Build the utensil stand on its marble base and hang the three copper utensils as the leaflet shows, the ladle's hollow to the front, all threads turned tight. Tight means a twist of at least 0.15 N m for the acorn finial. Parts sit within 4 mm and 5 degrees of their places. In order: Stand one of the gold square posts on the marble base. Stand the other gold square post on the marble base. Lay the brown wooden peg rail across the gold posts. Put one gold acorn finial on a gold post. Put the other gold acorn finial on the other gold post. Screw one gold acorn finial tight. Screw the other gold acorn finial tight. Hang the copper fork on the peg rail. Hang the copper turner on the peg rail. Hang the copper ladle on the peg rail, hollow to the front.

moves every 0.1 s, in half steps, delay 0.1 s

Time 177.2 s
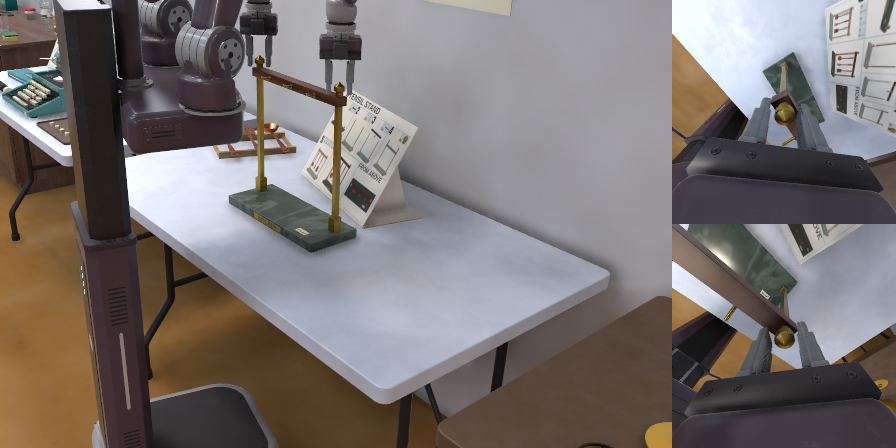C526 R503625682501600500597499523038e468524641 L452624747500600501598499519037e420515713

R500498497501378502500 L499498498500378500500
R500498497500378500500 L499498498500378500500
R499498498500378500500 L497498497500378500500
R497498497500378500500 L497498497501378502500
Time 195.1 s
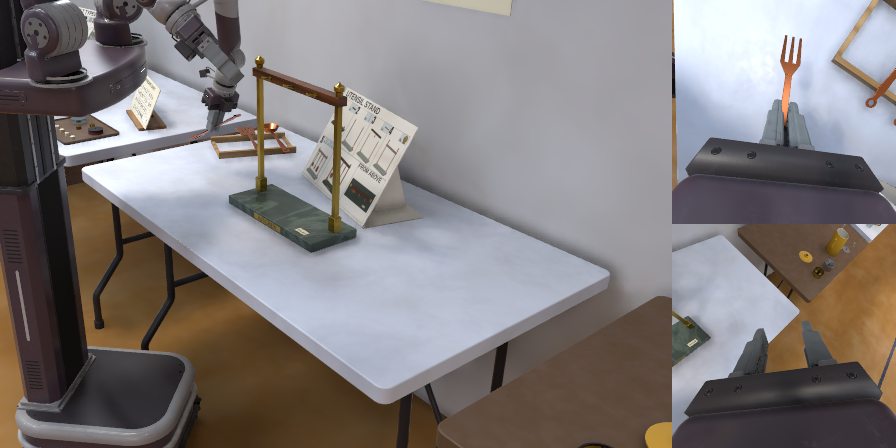C526 R452598605571564469497460409049e364515643 L412684786473595514575511566009e417561771

L491476370479474487500
L497478370482472484500
L503482371486470480500
L518486377491466476500
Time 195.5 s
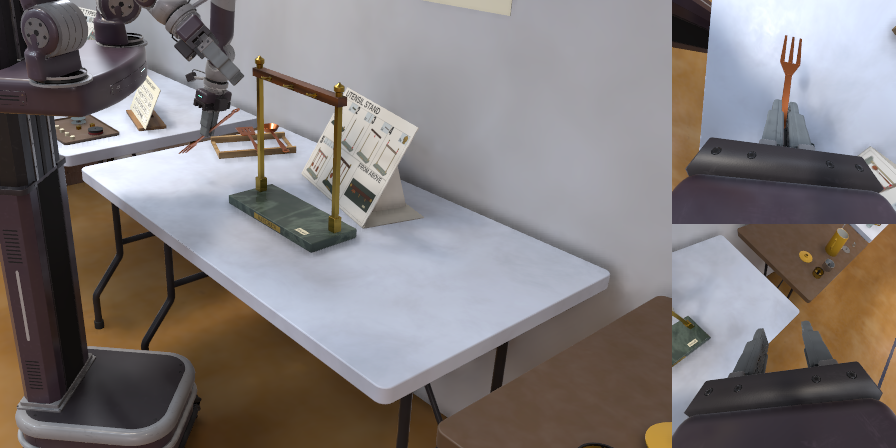C526 R452598605571564469497460409049e363515643 L413679758484599499562511577009e421554758

L533488382497462474500
L541490396501458473500
L547490409503458472500
L550484422506458472500
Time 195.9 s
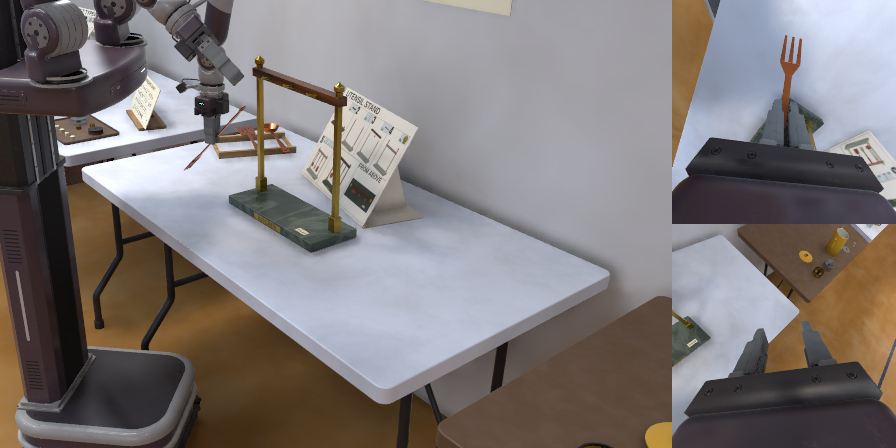C526 R452598605571564469497460409049e364515643 L423677735504600498538500592009e424551736

L553478433507458474500
L556474439507458471500
L557474443507458471500
L555474447507460471500
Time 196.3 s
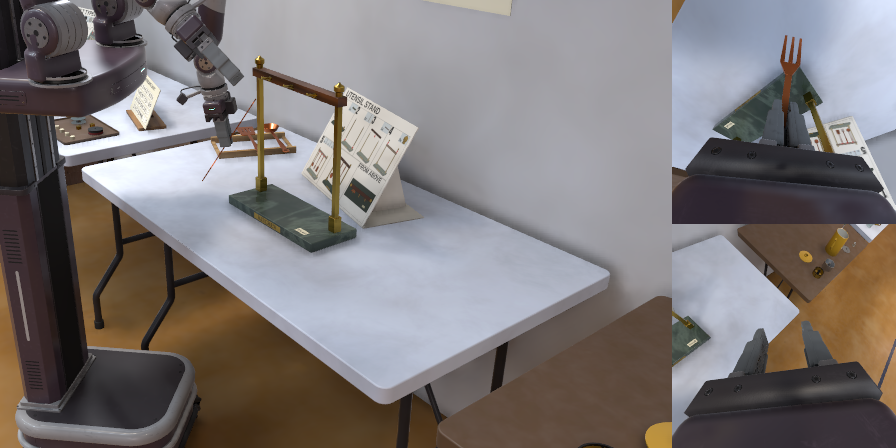C526 R452598605571564469497460409049e363515643 L435672722523597507507491599009e419547718

L553476451507460471500
L551476452504460471500
L550476454503460469500
L548478455503460466500
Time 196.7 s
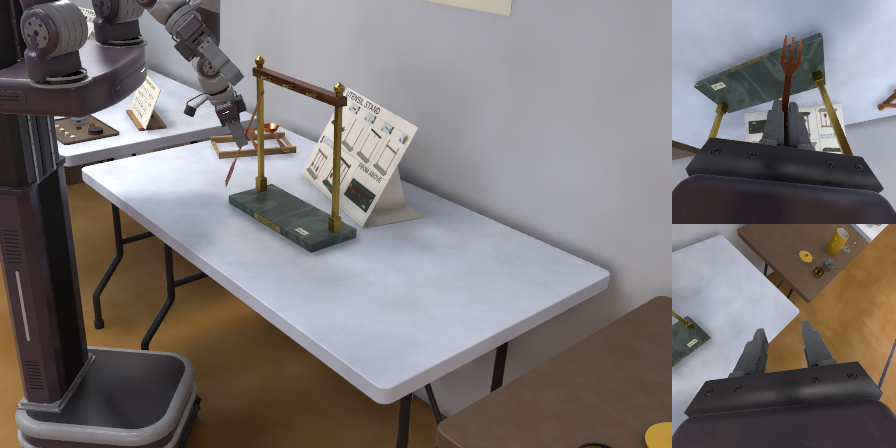C526 R452598605571564469497460409049e363515643 L445668712536591518479489597009e417547708

L548480458503460466500
L544480459502462467500
L542482463501464470500
L541486474501470476500
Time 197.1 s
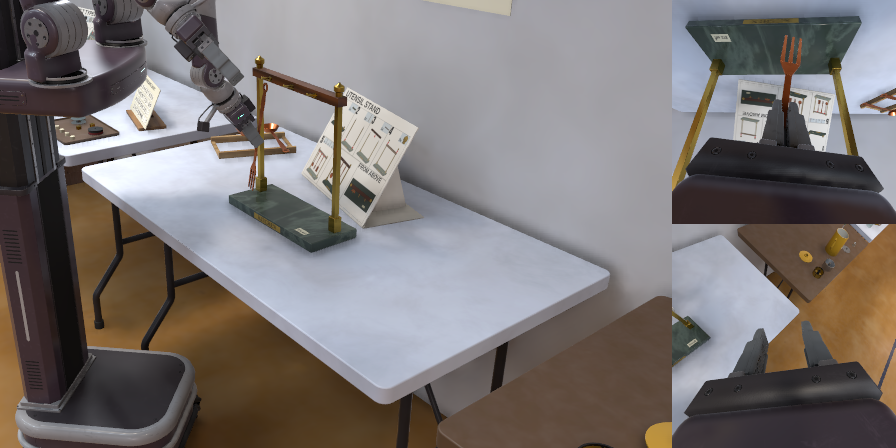C526 R452598605571564470497460409049e363515643 L457664702550580534447496585009e414551694

L541492487500476482500
L538498505500486487500
L534502519
L522502518
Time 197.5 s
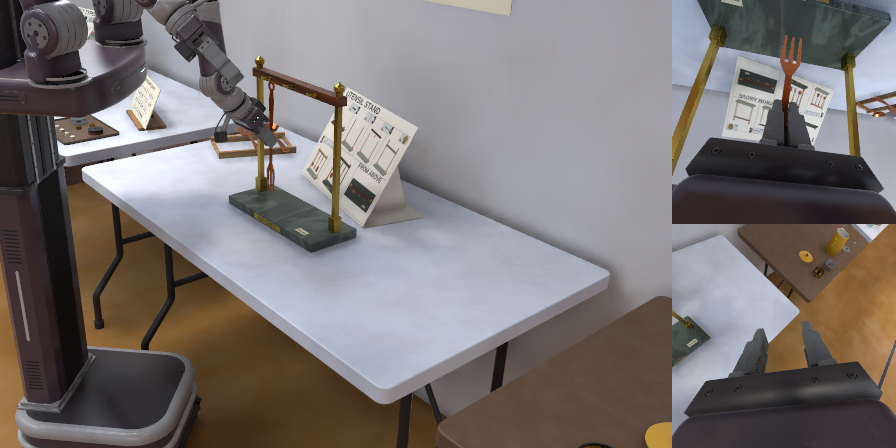C526 R452598605571564470497460408049e363515643 L465664702552575541437501578009e417555694

L509500511
hold
hold
hold
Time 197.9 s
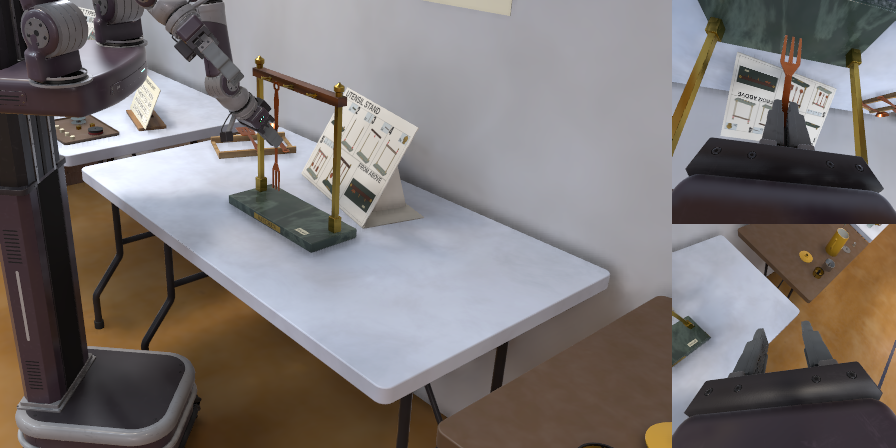C526 R452598605571564470497460409049e363515643 L466664703553575540438501578009e418556694

L498498501
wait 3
L498498504
hold
hold
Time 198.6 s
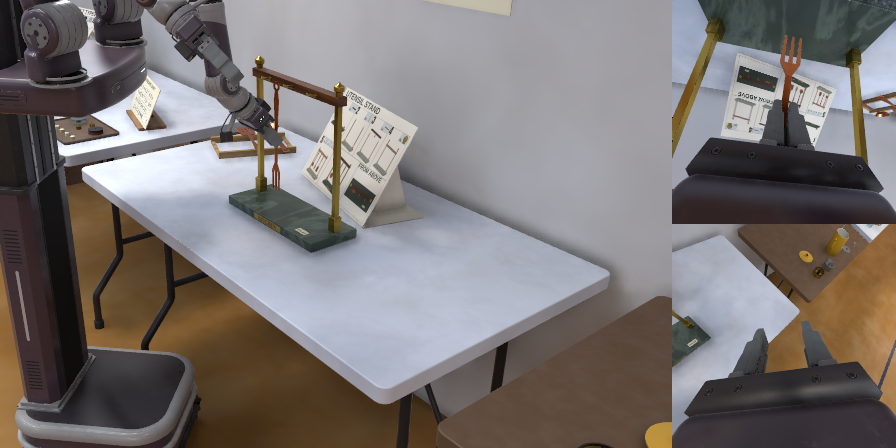C526 R452598605571564470497460408049e363515643 L466664703553575540438501578009e418556695

hold
L505498506499500498500
L512498508
L515498511
L514500514
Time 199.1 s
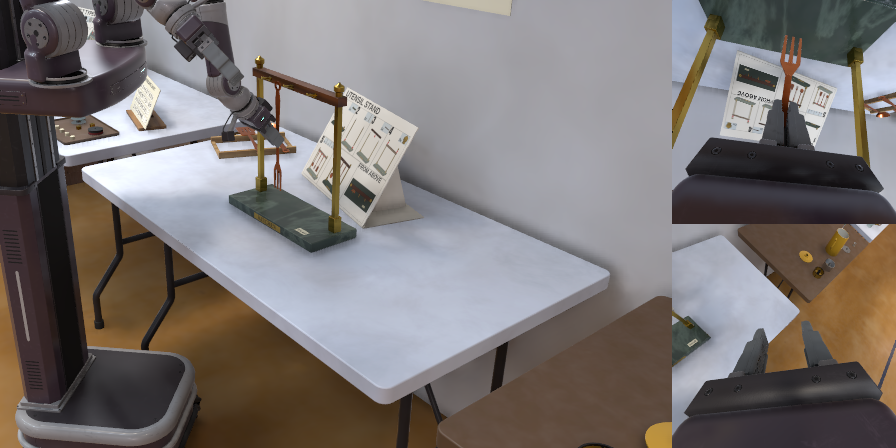C526 R452598605571564470497460408049e363515643 L468664704553575540438502578009e419556696

L517502517
L520504518
L518506516
L513508513
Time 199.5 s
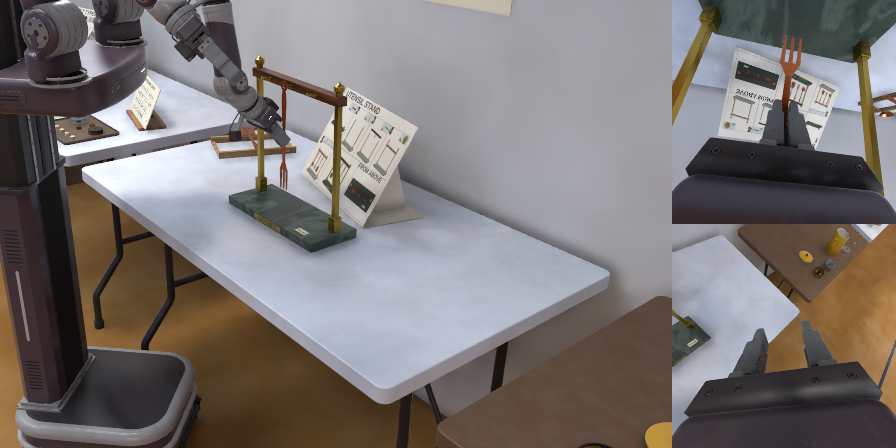C526 R452598605571564470497460408049e363515643 L472665708553575540438502578009e422557699

L508506509
L505502506
L502500506
L501498504
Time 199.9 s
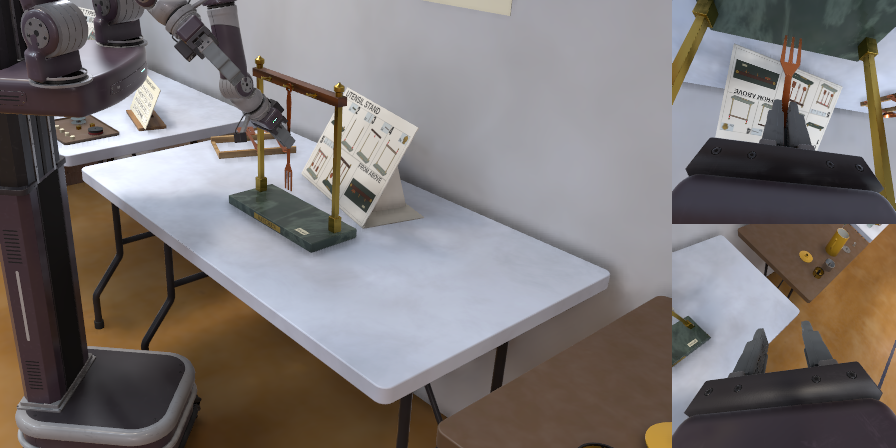C526 R452598605571564470497460408049e363515643 L474666709553575540438502578009e423559700

hold
L498498501
hold
hold
L498498501500500500527
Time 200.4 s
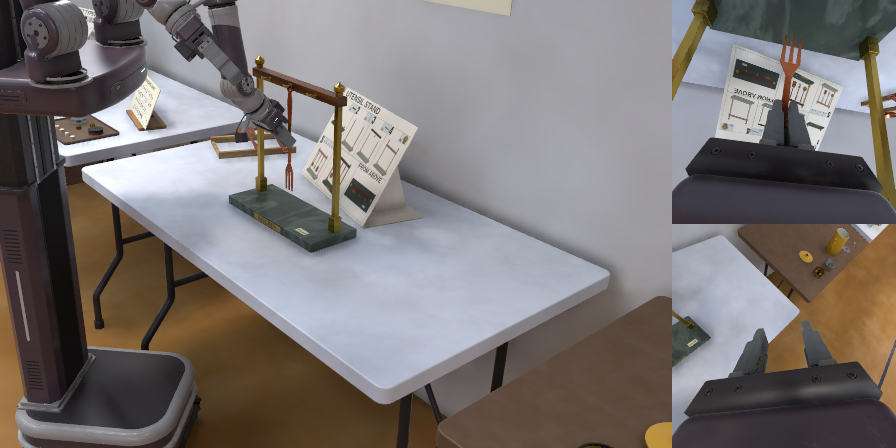C526 R452598605571564470497460408049e363515643 L475666710553575540438502578009e423559700

hold
hold
hold
L494498499
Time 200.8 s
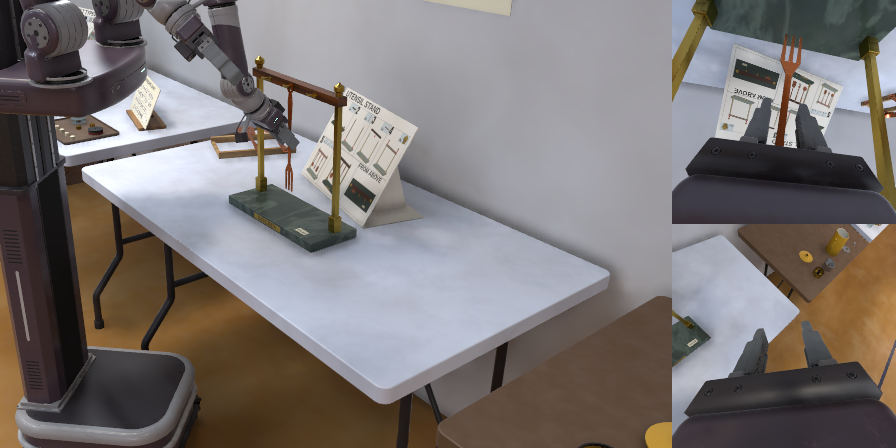C526 R452598605571564470497460408049e363515643 L475666710553575540438502578036e423559700

L480490488
L461482475
L436470467498502501500
L421464470498504504500
